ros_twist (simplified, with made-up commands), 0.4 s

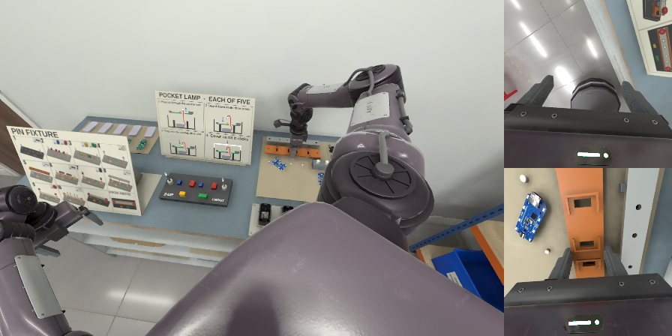R 360 -651 26, 0 0 -100, 55 -84 0, 49. L 621 128 106, 0 0 -100, 0 -100 0, 110. Base. Head -49 52. Camera 105 -61 682, 40 -47 -79, -76 -65 0

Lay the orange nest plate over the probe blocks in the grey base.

right_twist: {linear: {x: -0.025, y: 0.040, z: 0.088}, angular: {x: 0.00, y: 0.00, z: 0.00}}
right_gripper: {position: 0.039}
left_twist: {linear: {x: 0.001, y: 0.000, z: -0.001}, angular: {x: 0.00, y: 0.00, z: 0.00}}
left_gripper: {position: 0.110}
cmd_vel: {linear: {x: 0.000, y: 0.000}, angular: {z: 0.000}}
head: {pan: 0.00, tilt: 0.00}
